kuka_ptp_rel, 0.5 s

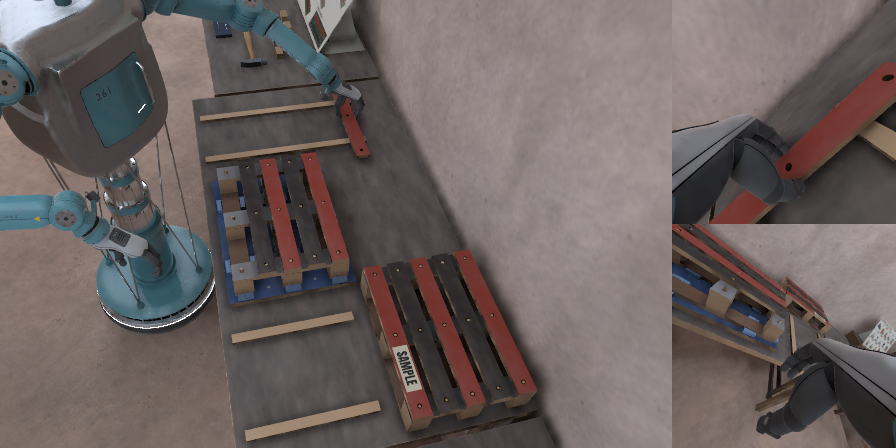R joints 32 76 -48 121 51 -48 33, 420 -320 147, 0 1 -100, 95 30 0, 70, tips 15 4 125, 21 89 126, 4 89 125. L joints 56 54 -78 53 46 -39 65, 535 564 27, 0 0 -100, -75 -67 0, 39, tips 16 -19 124, 21 -73 125, 4 -73 125. Torso joints 418. Base. Camera 1136 -771 1245, -26 57 -78, 88 47 5

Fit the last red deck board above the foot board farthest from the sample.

R: PTP_REL {A1 0.11, A2 0.09, A3 0.07, A4 0.07, A5 0.19, A6 -0.08, A7 -0.05}
R: GRIP(69.5)
L: PTP_REL {A1 6.05, A2 4.16, A3 -1.67, A4 16.78, A5 -3.71, A6 -13.00, A7 8.09}
L: GRIP(24.3)
L: SET_thumb({thumb_x -1.0, thumb_y 5.7, thumb_z 2.5})
L: SET_index({index_x -0.2, index_y -2.5, index_z 1.5})
L: SET_middle({middle_x 0.4, middle_y -2.5, middle_z 0.5})
SET_torso({t1 -1.1})
